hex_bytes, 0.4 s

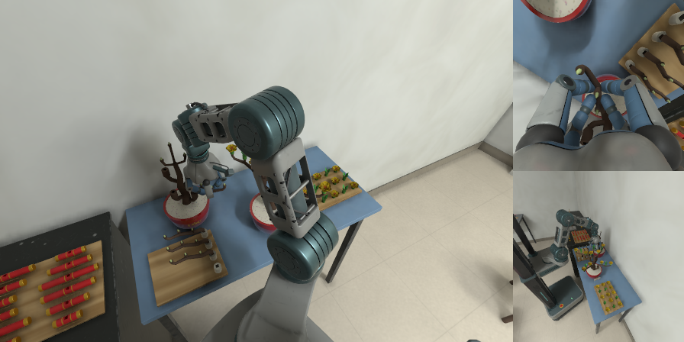R -160 617 551, 2 99 10, -94 5 -33, 17, tips 0 -18 156, 17 0 157, 0 18 157, -18 0 156. Base. Head -45 44. Camera 789, 0 69 72, 100 0 0

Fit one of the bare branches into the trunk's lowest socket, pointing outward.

800800800800800800D57800797813885800822800886822772800821800800800800800
